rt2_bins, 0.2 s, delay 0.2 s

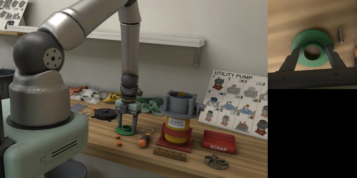R 491 10 21, 0 0 -100, 2 -100 0, 64. Base. Camera -325 -480 448, 84 48 -25, 51 -86 7

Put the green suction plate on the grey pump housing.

0 128 128 128 128 128 128 199 128 128 128
